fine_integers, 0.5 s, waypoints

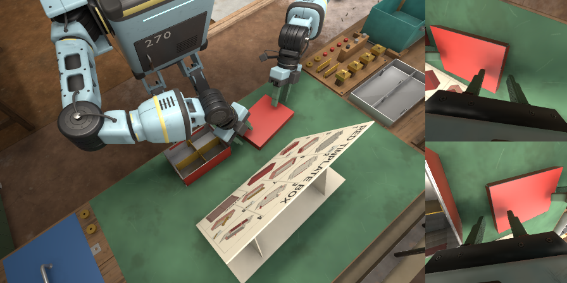R 483 43 37, 8 41 -91, -33 87 36, 48. L 432 224 36, 28 -30 -91, -18 91 -36, 48. Base. Camera 831 -196 725, -48 17 -86, 49 86 -10
48276,4309,3745,-4609,28987,5999,4800,43170,22356,3619,-3341,28293,-4997,4826,0,0,0

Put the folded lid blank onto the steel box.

47392,6379,3283,-4604,28985,6000,4800,43300,20892,3130,-3334,28308,-5009,4826,-6,-29,-7
